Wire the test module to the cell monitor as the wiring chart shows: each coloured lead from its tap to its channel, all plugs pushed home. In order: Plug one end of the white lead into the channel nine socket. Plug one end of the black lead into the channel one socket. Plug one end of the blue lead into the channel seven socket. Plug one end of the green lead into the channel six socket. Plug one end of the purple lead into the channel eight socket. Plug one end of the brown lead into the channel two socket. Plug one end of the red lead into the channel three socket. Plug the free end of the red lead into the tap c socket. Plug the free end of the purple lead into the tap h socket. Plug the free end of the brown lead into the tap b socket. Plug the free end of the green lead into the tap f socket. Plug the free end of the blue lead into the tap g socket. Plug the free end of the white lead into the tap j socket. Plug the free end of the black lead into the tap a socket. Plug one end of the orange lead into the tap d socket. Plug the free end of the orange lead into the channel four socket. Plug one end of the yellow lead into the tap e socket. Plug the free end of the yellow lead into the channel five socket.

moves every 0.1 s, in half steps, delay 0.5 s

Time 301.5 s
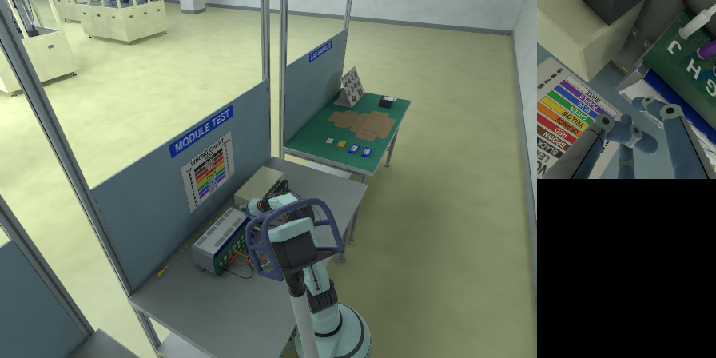C537 R465792566437561549452520414026t500529602i515508647m485508646e527707467

R415502435473518518500
R417502436475518518500
R424504441476518515500
R435502450477516512500
R437502451479514511500
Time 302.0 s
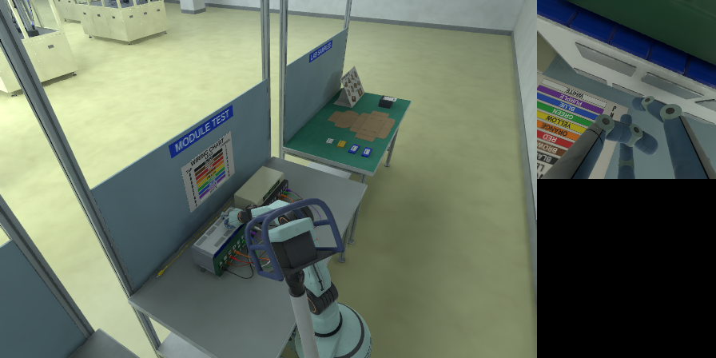C537 R441792548436560549434491425026t500529602i515508647m485508646e525706462

R430502445477516512500
R422504440473520512500
R419504439471522513500
R422508442472522510500
R425514448472522510500
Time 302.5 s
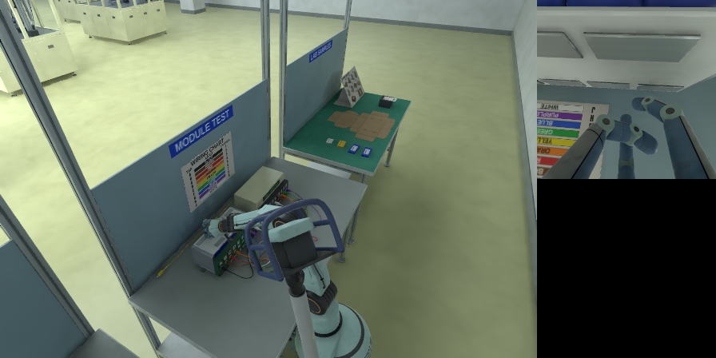C537 R420793532436562545426465443026t500529602i515508647m485508646e519708461

R426522456471522508500
R427532462470522507500
R429540468472524506500
R435546476473524503500
R441550484475526502500
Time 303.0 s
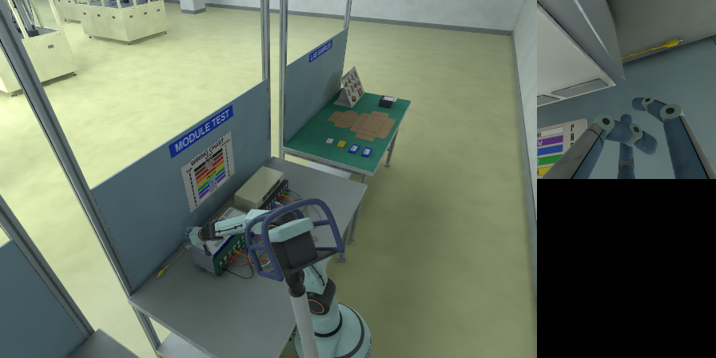C537 R400794516437566541422446469026t500529602i515508647m485508646e509712461

R443556490475526502500
R447558493475526502500
R449560494473526503500
R454560494477524501500
R457562497486516502500
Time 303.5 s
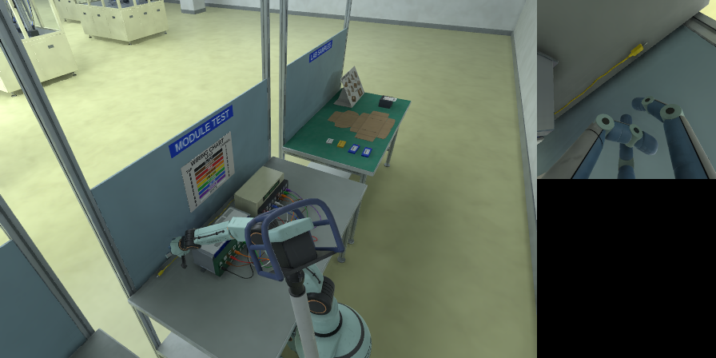C537 R381803506443574536422438503026t500529602i515508647m485508646e493723462

R466558497493508503500
R480550498
R491536500
R497518499
hold
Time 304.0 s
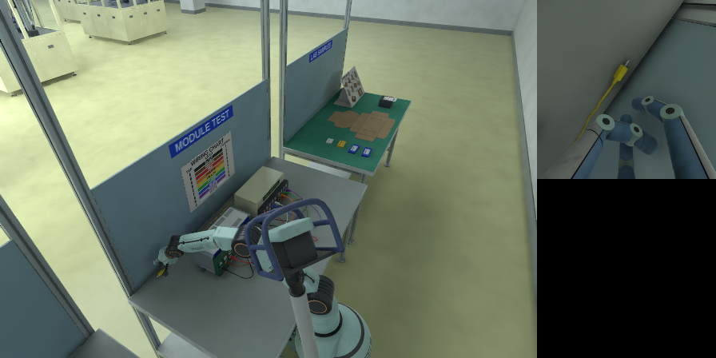C537 R367819504450581530427442536026t500529602i515508647m485508646e477740465

hold
hold
R502504499499500498500
R504508498
R504514500
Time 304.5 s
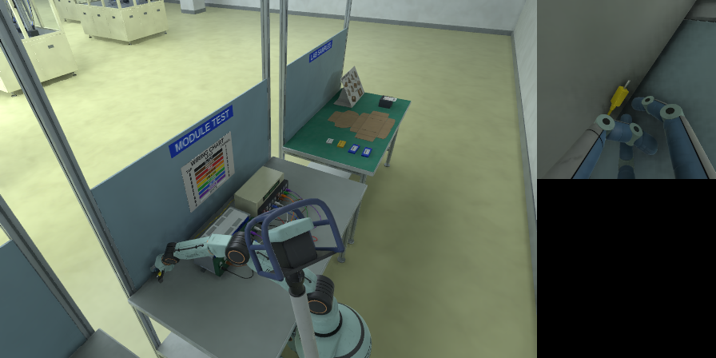C537 R362830503450582529429442541026t500529602i515508647m485508646e471749465

R503516501
R500514500
R498510501
hold
Rm500501501
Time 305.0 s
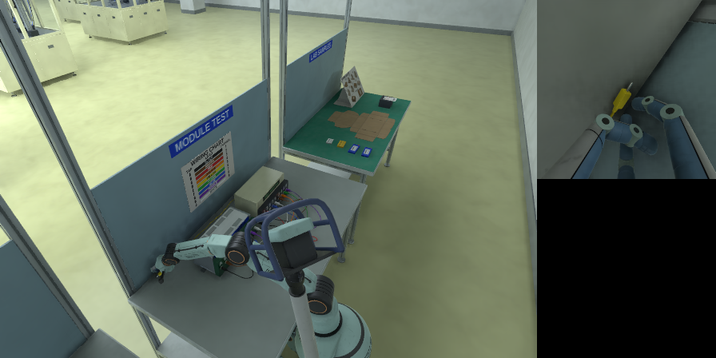C537 R362832503451582529429443541026t500529602i515508647m485508646e471750465

hold
Ri501498501m500501502
R502506499m500500502
R516506491m500499501
R530506483i502497501m499497500
R538506477
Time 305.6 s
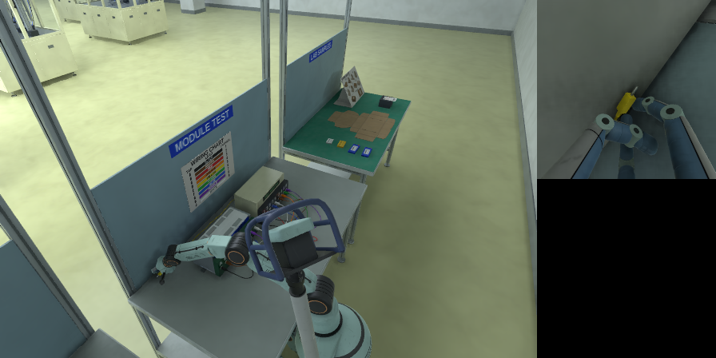C537 R362834503450582529429443541026t500529602i515509646m485509647e471750466

R540506476
R539506479
R539506479
R541506478
R537504480
R520494487
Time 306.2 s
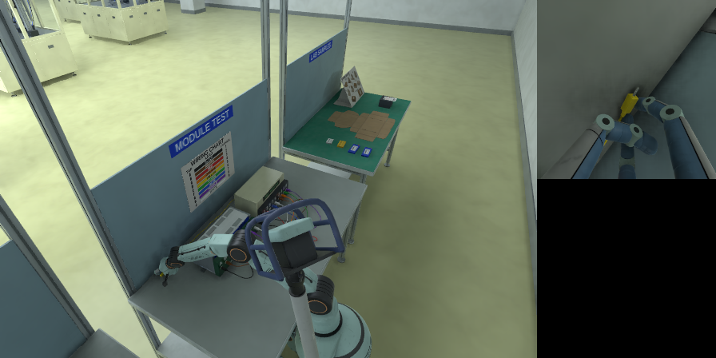C537 R367834500450582529429442541028t500529602i516511648m485510648e474745464

R503486497i498498498m500499498
R498486501i497500497m501500498
Ri498501498m500501499
R500502500i500501500
hold
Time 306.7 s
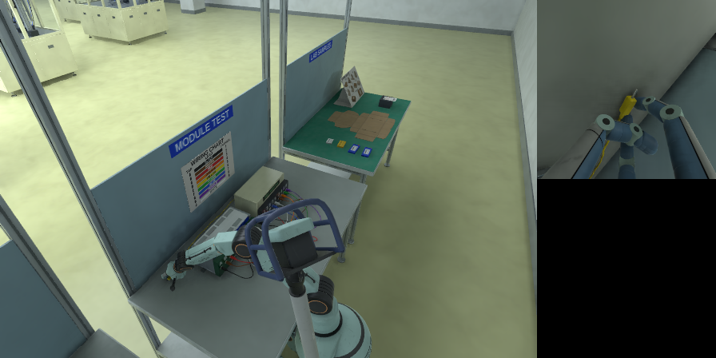C537 R377834495450582529429442541028t500529602i516510648m485509648e480736462

hold
hold
hold
R500496500
R500492500501500502500
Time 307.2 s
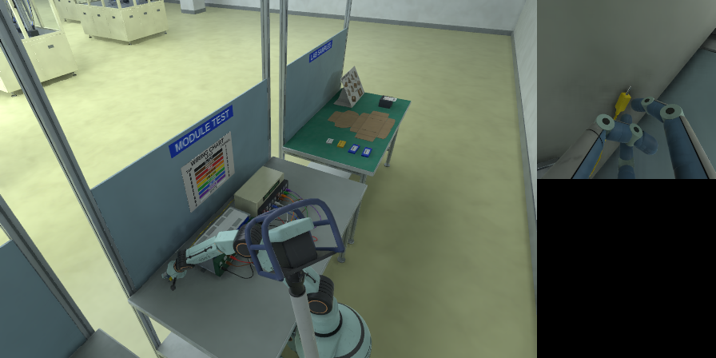C537 R378832494451582529429443541025t500529602i514508646m485508646e480735462

hold
R500498500
hold
hold
R507478495
R513460490499502498500
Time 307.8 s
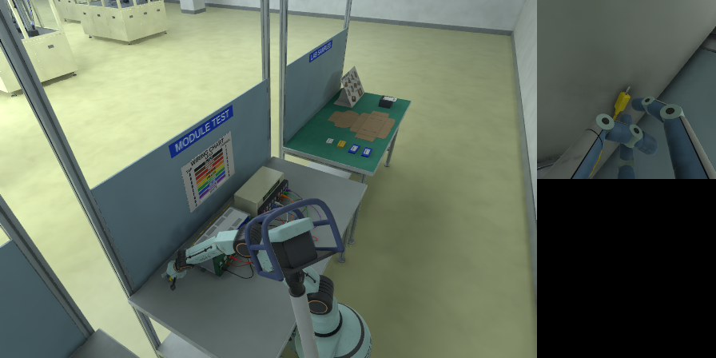C537 R378831494450582529429442541026t500529602i515508646m485508646e481734462

R515464489494512492500
R513482490489524485500
R509490490488530481500
R509492490486532482500
R510494489484530483500
R511496491484530483500
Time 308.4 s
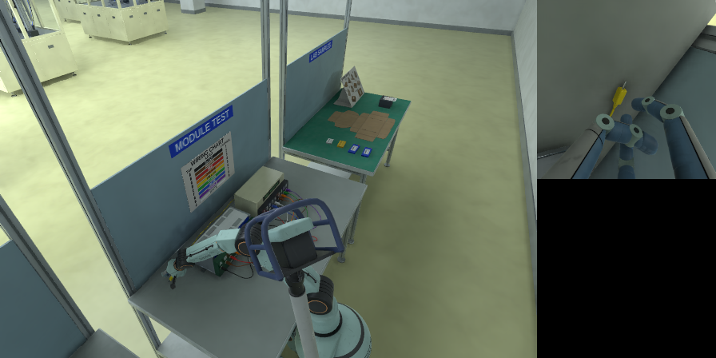C537 R379826493451582529429443541026t500529602i515508646m485508646e483731461

R512496493484530483500
R510496493483530486500
R510496493481530486500
R510496493480532489500
R511498491480530489500
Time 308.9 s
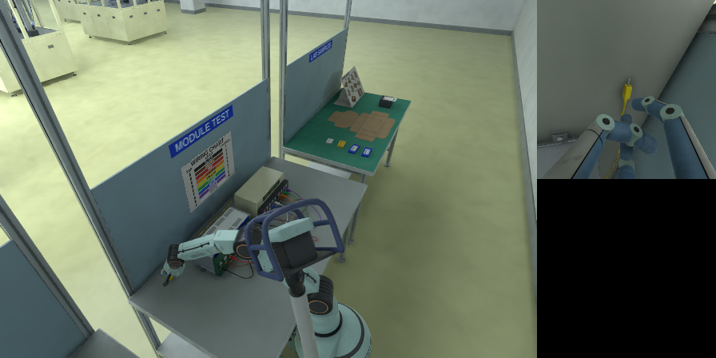C537 R383823490471591528436459565026t500529602i515508646m485508646e480734459

R512498493480530489500
R511496495479530492500
R511498495478530494500
R508498494478530494500
R503498497478530494500
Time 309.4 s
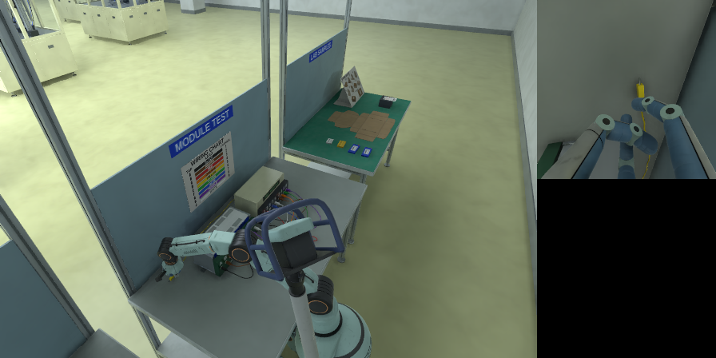C537 R386822488490598518453480586026t500529602i515508646m485508646e475741461

R495500502479530496500
R487500510477530497500
R484502514476530500500
R483504512477530501500
R485502511477530503500
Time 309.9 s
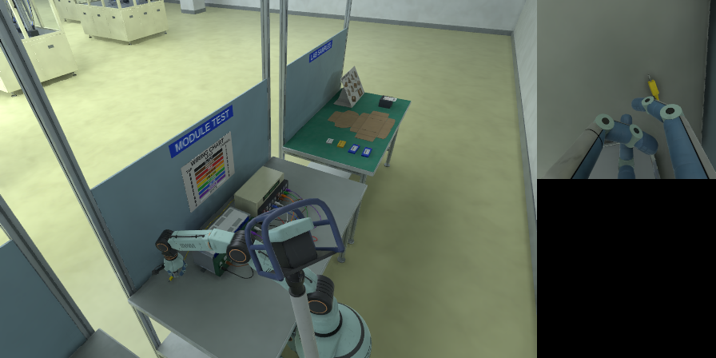C537 R390821485500600499479501598026t500529602i515509646m485508646e473747465

R486502513477530503500
R486500513478530505500
R484502514478532505500
R486504513477530508500
R486506513478530510500
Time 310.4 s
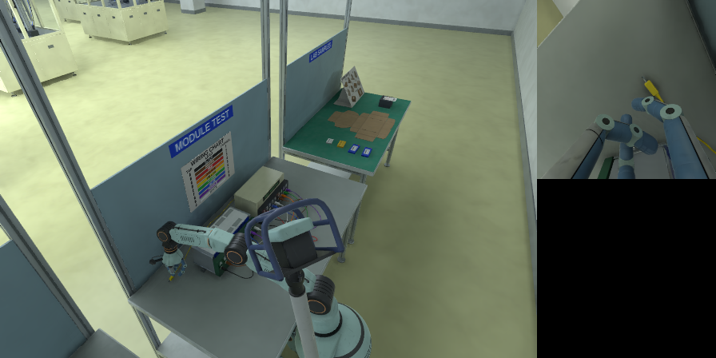C537 R386821487498598478507522597026t500529602i515509646m485508646e469758472

R484508514482528510500
R484514514486524508500
R486526508492514506500
R493532503496504502500
R496524502
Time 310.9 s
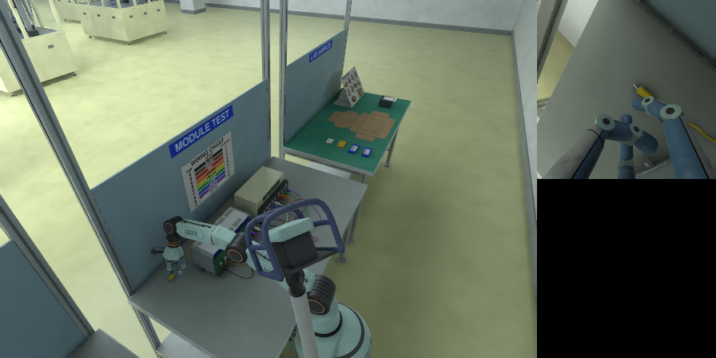C537 R382822490486591461532542585026t500529602i515509646m485508646e470763479

hold
hold
hold
R501502502500492500500
R499506503500484500500
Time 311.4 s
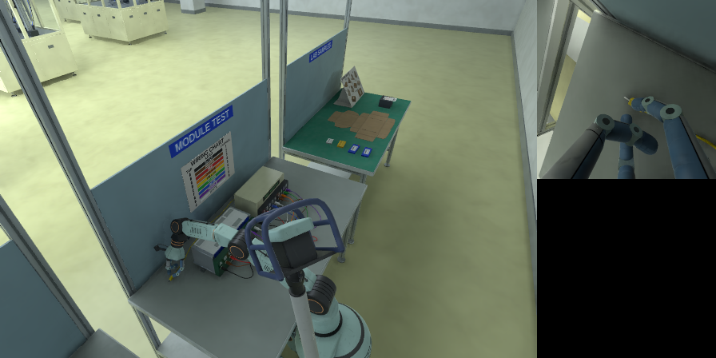C537 R378827492474585454542553573026t500529602i515509646m485508646e472763482

R497508503500482500500
R496508502498482501500
R503510503500486500500
R507516506
R504514505
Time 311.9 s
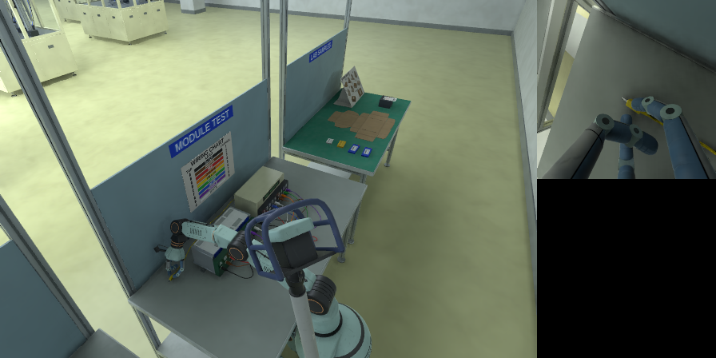C537 R378828492475585453539553575026t500529602i515509646m485508646e471766482

R501514502
R500508500
Ri501501501m500501501
Ri501503502m500502502
Ri502504502m500503502
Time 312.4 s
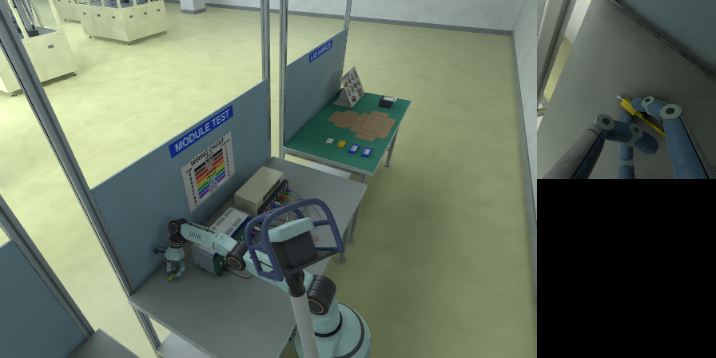C537 R379831493481585451531553579026t500529602i515509646m485508646e468784484

Ri502505502m499504502
Ri485493493m515493493
Ri482492490m517491490
Ri485493491m515493491
Ri486498493m514498493
R500500500i487500494
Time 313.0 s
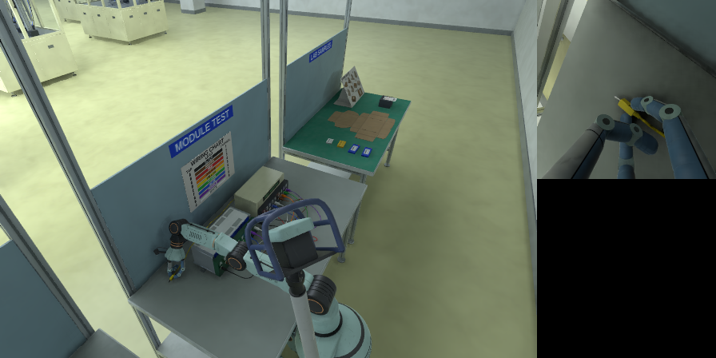C537 R379832493481585451531553579025t500529602i515507647m486508647e468785485

hold
Rt500500499
Re503482501
hold
hold
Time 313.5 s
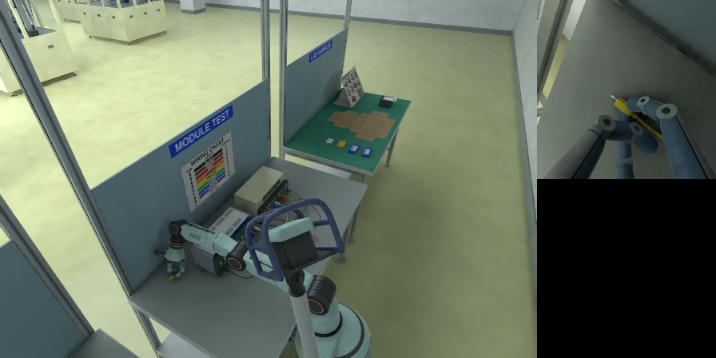C537 R379832493481585451531553579018t500529602i511503644m489502645e468786485

R500500500
hold
Rt500500501i482494489m518494489
Rt500499499
Rm518495489
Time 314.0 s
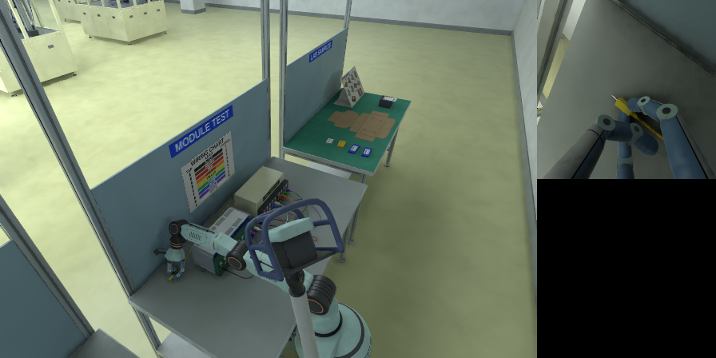C537 R379832493481585451531553579019t500529601i512503644m489503645e468784484

Ri482498490m518498490
Ri483498491
hold
Rt500501501
hold
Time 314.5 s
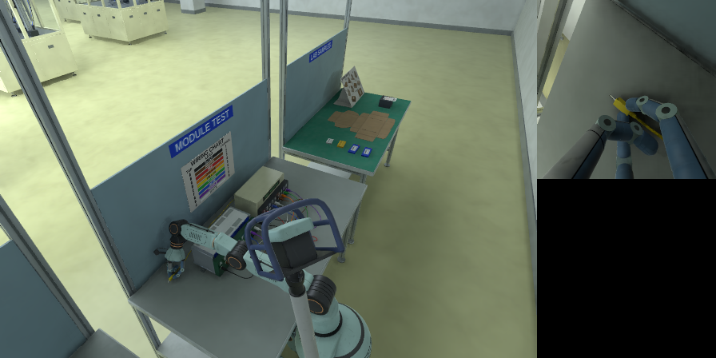C537 R379832493481585451531553579017t500528601i511500643m489500644e468784484

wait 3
R501474497
R506446493498500501500
R508420483499500503500
R506404473498502505500
R503396466494504511500
R502396464489508516500
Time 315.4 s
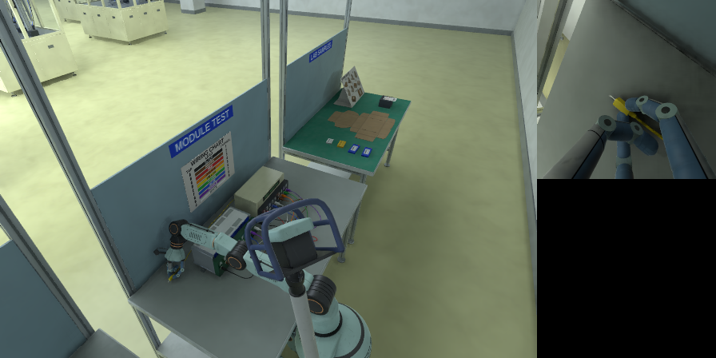C537 R379832493481585451531553579018t500528602i511500643m489500643e468784484

R504394463488508518500
R503396462491508519500
R500400461491508519500
R500398461489508520500
R500398461489508520500
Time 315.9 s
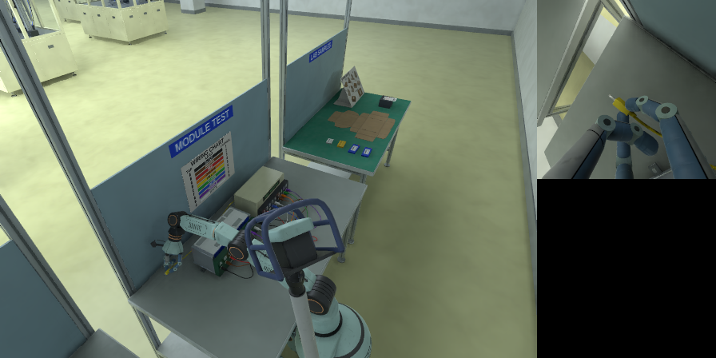C537 R380811488476583449529556577018t500529601i511500643m489500643e472761481

R501398458491508519500
R501400458491508519500
R501400458491510519500
R499400459492510521500
R500400456492508521500
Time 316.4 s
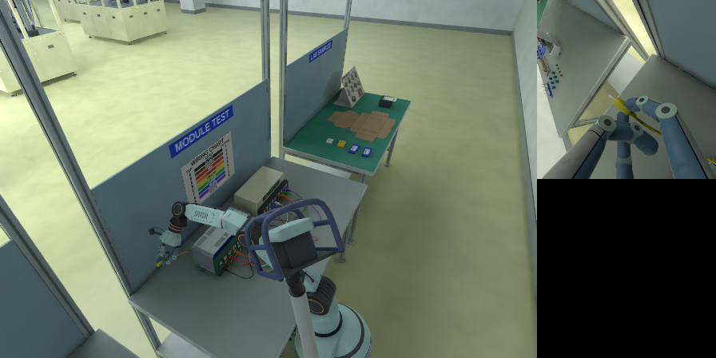C537 R380783477458571444524568569018t500528602i511500643m489500643e484737475

R500400456492508521500
R500402456492508521500
R500400456492508521500
R500400456494508522500
R500402454494508522500
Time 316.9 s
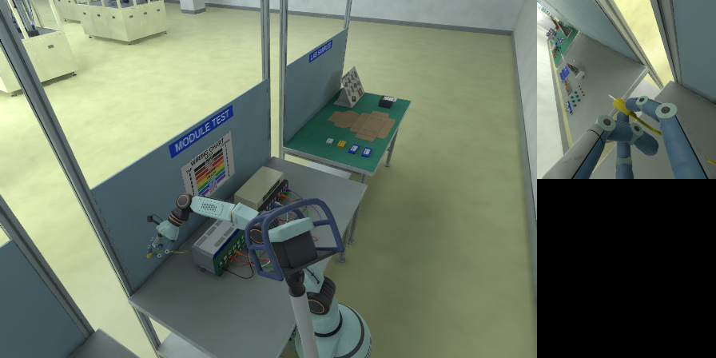C537 R380755466441557443516577561018t500529601i511500643m489500643e496722467

R500402454494508522500
R500400454494510522500
R500400454494510522500
R500402454494508522500
R500402454494508522500
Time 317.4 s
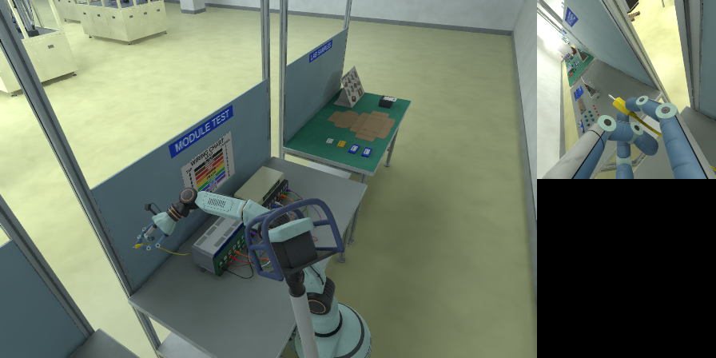C537 R380727454427540445504583555018t500528602i511500643m489500643e506713460

R500402454495508524500
R500400454497508523500
R500402454497510523500
R501404452497508523500
R510404448497508523500
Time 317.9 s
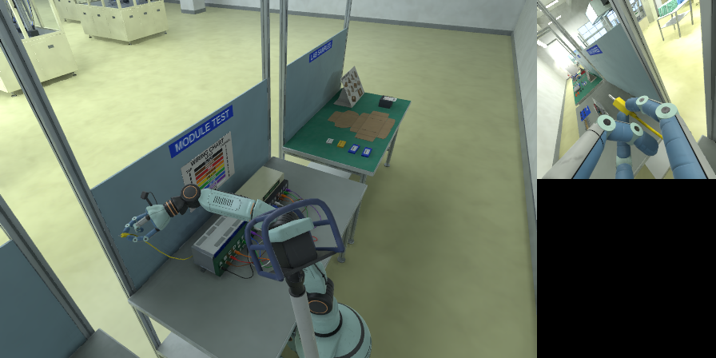C537 R380699441417522449491586551018t500529601i511500643m489500643e513709454

R522412447495506519500
R542424447491492508500
R558442448486476497500
R571464454484468489500
R579482457485466487500
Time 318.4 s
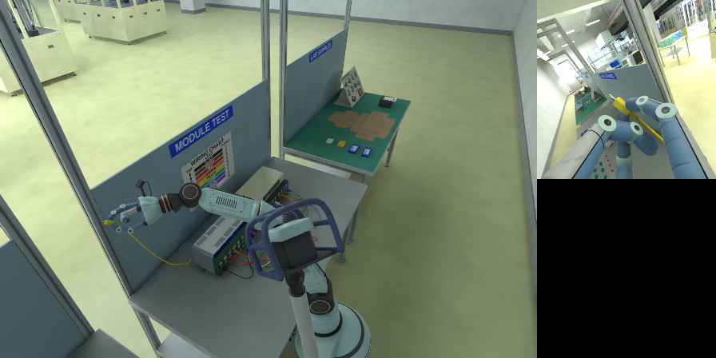C537 R380672429410502456478584549018t500528602i511500643m489500643e514708451

R586492458485464487500
R587498460487464486500
R589500459488464483500
R587500460488466483500
R580500463491468484500
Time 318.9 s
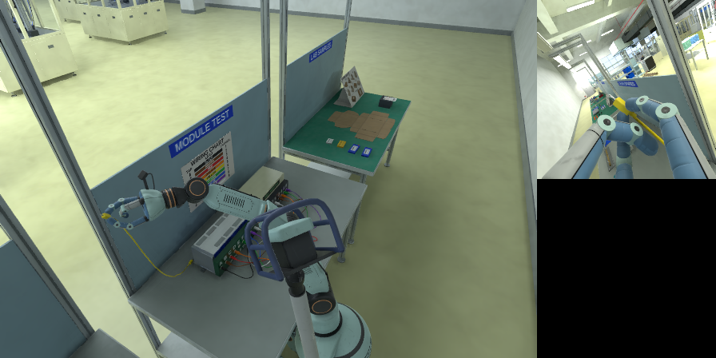C537 R393654415416494447470587538018t500529601i511500643m489500643e517706449

R569500468494470485500
R554502474494476487500
R541502480496482491500
R523500488498488495500
hold
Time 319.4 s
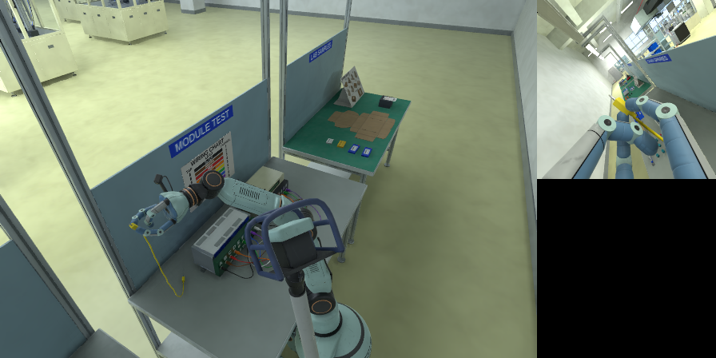C537 R417653403435496424473595518018t500528602i511500643m489500643e530703450

R498502501
hold
hold
hold
R500500500
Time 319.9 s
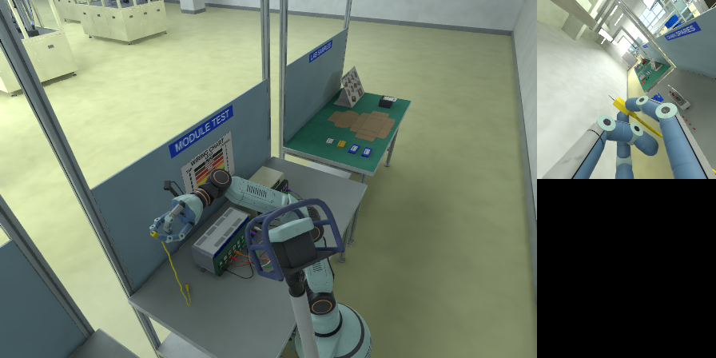C537 R431653397450498413480598509018t500529601i511500643m489500643e534702450

hold
hold
hold
R497522512502504495500
R492546526506510489500
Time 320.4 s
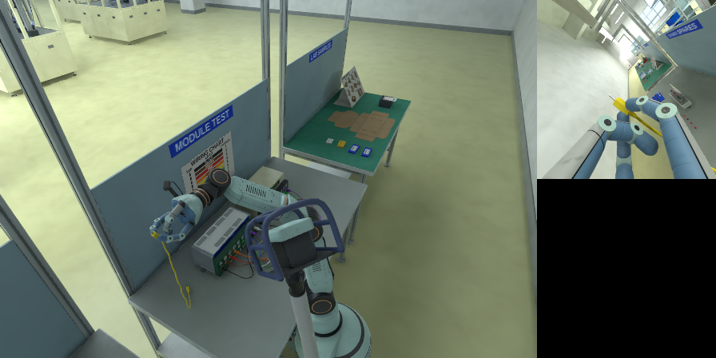C537 R430653397451498413480598509018t500528602i511500643m489500643e533702450

R486566539505514482500
R485578546506516478500
R483588551507518475500
R485590550508518474500
R488592553508518474500
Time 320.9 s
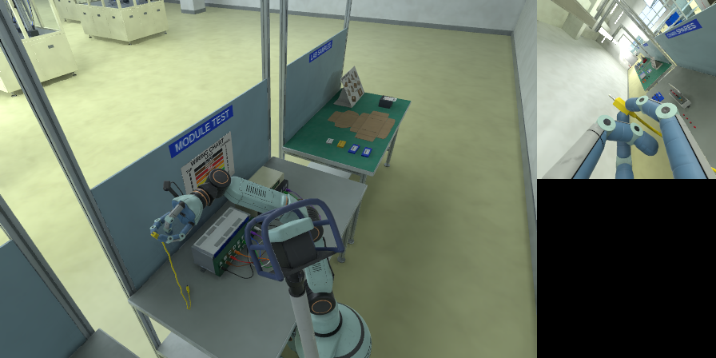C537 R430655398450499413482598509018t500529601i511500643m489500643e535702450

R491592554507520475500
R497590554506520478500
R502590554507520477500
R504590555507520475500
R509588555505520476500
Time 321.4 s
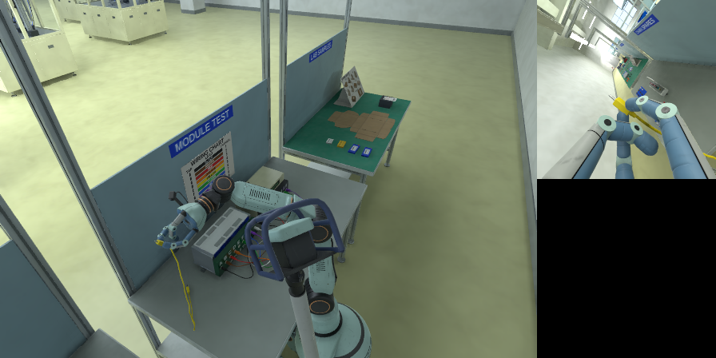C537 R426677410439514422503599516018t500528602i511500643m489500643e543701450

R511588556505520476500
R516588556505520476500
R519588557503520477500
R521586558504522479500
R524584559506522480500
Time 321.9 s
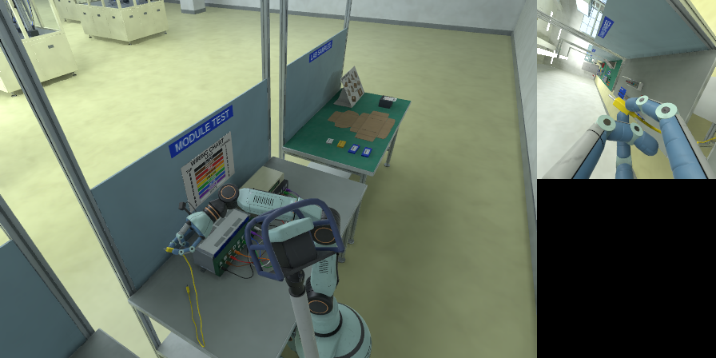C537 R424702425431532435527595518018t500529601i511500643m489500643e550700447

R526584560506522480500
R529580562504522479500
R532580563502522480500
R534580564504524479500
R536576563505526481500
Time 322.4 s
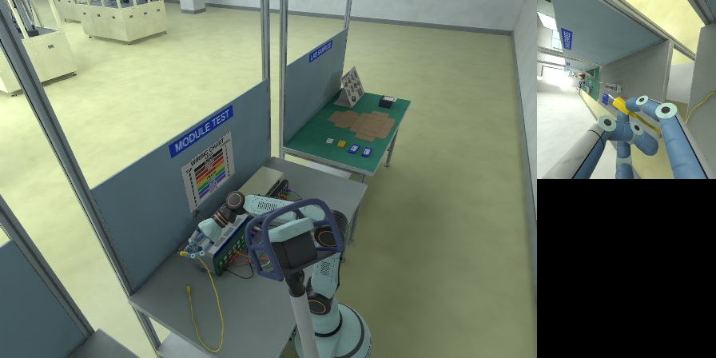C537 R428726441428548449549587512018t500528602i511500643m489500643e554700443

R539574564505526482500
R540572567505526482500
R541568569505524481500
R544566570505526481500
R546562570507526482500
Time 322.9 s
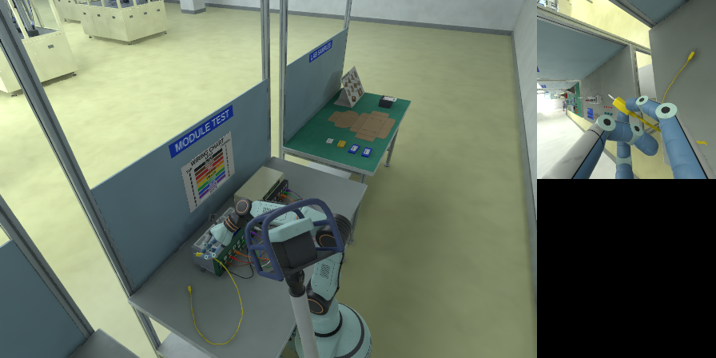C537 R436749458429562466565576503018t500529601i511500643m489500643e555700438

R548560571508526483500
R550558574509528485500
R553556575508528483500
R556550574506528484500
R556546574509528485500
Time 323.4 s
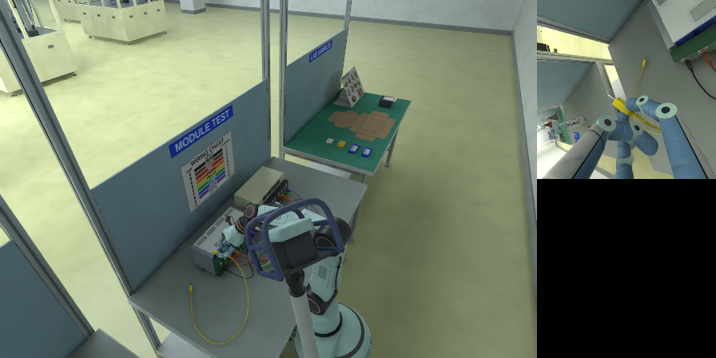C537 R447769477435574484576564488018t500528602i511500643m489500643e553700435

R561546574511530484500
R561546574511530484500
R555552570509526485500
R544564566508522488500
R520582550506514493500
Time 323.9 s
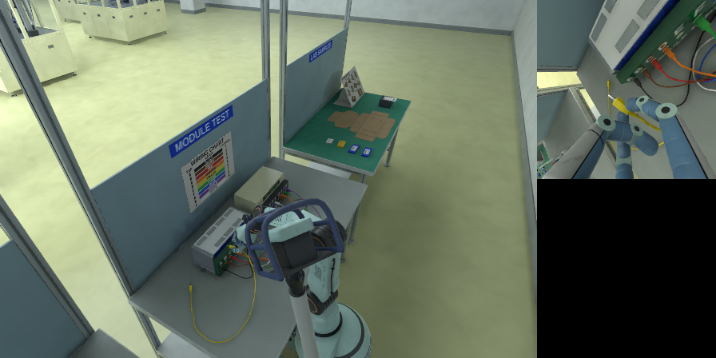C537 R461784498444583504579555472018t500529601i511500643m489500643e548700434

R496592535
R478586525
R473572518
R473554514
R476538510500500500500
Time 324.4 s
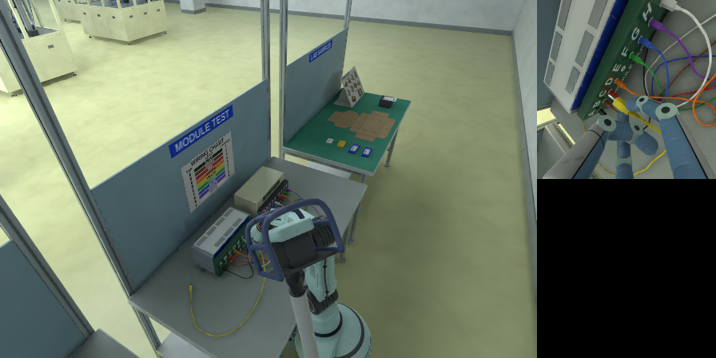C537 R476799517458588522577548457018t500528602i511500643m489500643e541700439

R485520506
hold
hold
hold
hold
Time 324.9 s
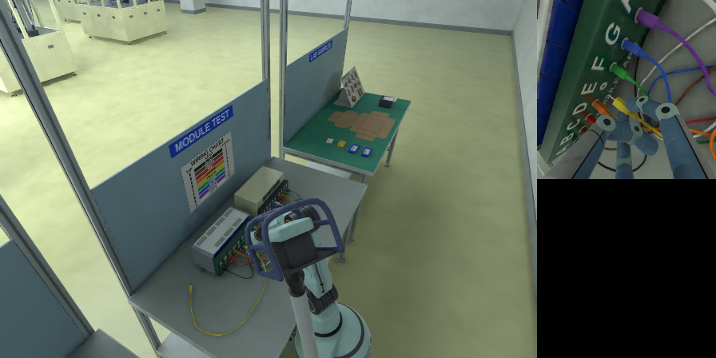C537 R472819524460588524576547455018t500529601i511500643m489500643e529704456

R490498502498498496500
R484496507497498493500
R485498506
R491498504
R493498503
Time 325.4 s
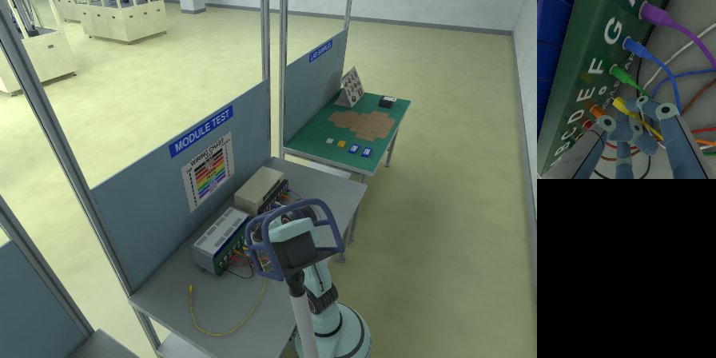C537 R470822525459588524576547455018t500528602i511500643m489500643e527705459

R492500506
hold
hold
hold
R498500501
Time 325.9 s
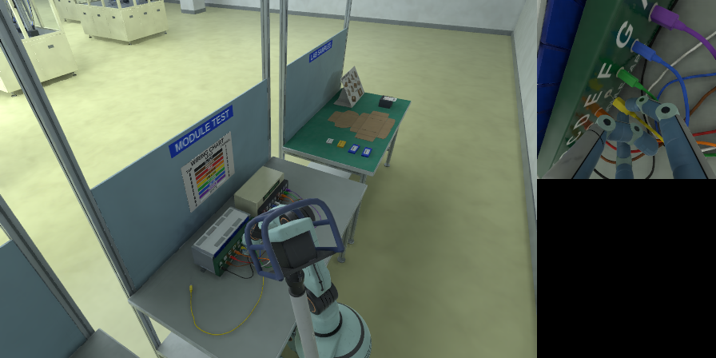C537 R468821526462590522578544455018t500529601i511500643m489500643e526705460

hold
R493500505497500499500
R490500507
R486500508
R486498508
R486498508
